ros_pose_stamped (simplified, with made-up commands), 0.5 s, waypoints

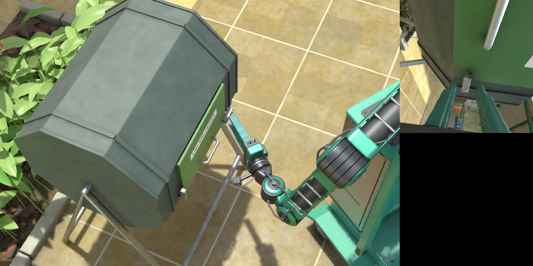R 581 452 160, 99 -11 0, 0 0 100, 36. Camera -316 1002 1822, 47 -22 -85, -51 -86 -6
pose: {position: {x: 0.5808, y: 0.4517, z: 0.1599}, orientation: {x: 0.528, y: 0.471, z: 0.472, w: 0.526}}
gripper: {position: 0.0364}

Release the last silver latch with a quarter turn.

pose: {position: {x: 0.6025, y: 0.4491, z: 0.1594}, orientation: {x: 0.528, y: 0.471, z: 0.472, w: 0.525}}
